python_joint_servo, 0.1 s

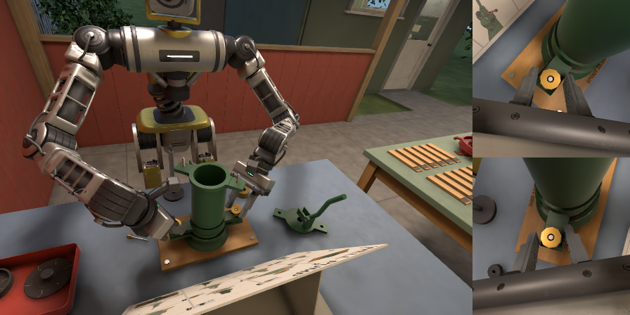R joints 49 26 -48 76 84 -93 -80, 462 -91 80, -25 52 -82, 90 43 0, 38. L joints 32 33 -42 106 57 -73 -17, 461 76 81, 26 -51 -82, -89 -46 0, 38. Torso joints 399. Base. Camera 846 -137 570, -73 36 -58, 37 92 11
right.servo_j([0.850, 0.460, -0.830, 1.330, 1.471, -1.616, -1.388])
right.gripper.move(0.038)
left.servo_j([0.566, 0.575, -0.732, 1.849, 0.992, -1.271, -0.296])
left.gripper.move(0.038)
torso.move(0.399)
base.move(0.000, 0.000, 0.000)

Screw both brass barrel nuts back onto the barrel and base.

right.servo_j([1.009, 0.305, -0.946, 1.027, 1.481, -1.826, -1.858])
left.servo_j([0.468, 0.489, -0.729, 1.990, 0.558, -1.363, 0.263])
